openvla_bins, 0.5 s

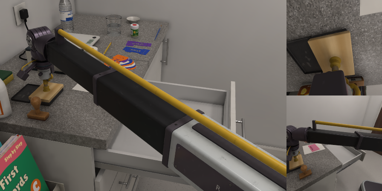R -334 -18 1096, -6 83 56, 97 18 -16, 0. Camera 1459, 2 -85 -52

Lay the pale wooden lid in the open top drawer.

143 93 106 148 121 140 0
